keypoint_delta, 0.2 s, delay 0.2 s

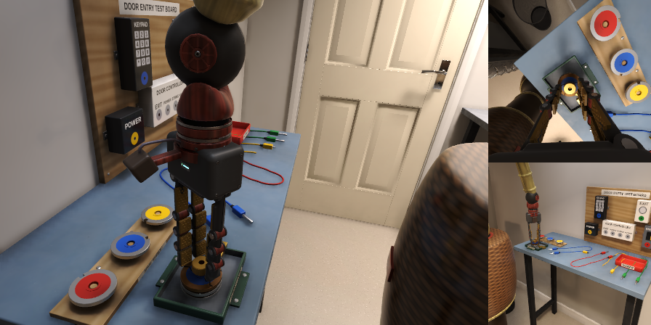R -38 313 341, 0 100 0, -69 0 72, 36. Camera 372, 3 43 90, 100 -7 0

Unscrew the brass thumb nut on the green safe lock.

R500501500464499521535499479
